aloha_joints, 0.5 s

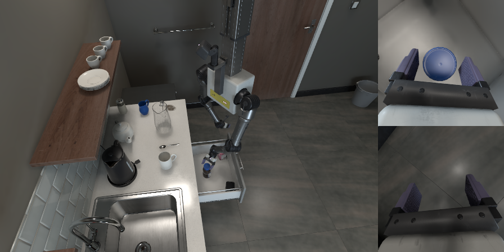R joints -12 17 -91 51 43 -56 -135, -225 -193 347, -72 -19 -67, -26 97 0, 89. L joints 22 7 -116 54 -20 -64 135, 270 76 356, 66 10 -74, 15 -99 0, 82. Torso joints 244. Base. Camera 1009 881 2120, -39 -55 -74, -78 62 -5
[0.381, 0.117, -2.031, 0.940, -0.348, -1.115, 2.361, 0.87, -0.212, 0.299, -1.583, 0.892, 0.748, -0.973, -2.349, 0.95, 0.244, 0.000, 0.000, 0.000]

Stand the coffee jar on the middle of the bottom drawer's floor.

[0.470, 0.280, -2.048, 1.486, -0.310, -1.458, 2.238, 0.87, -0.212, 0.301, -1.583, 0.895, 0.747, -0.974, -2.347, 0.95, 0.244, 0.000, 0.000, 0.000]
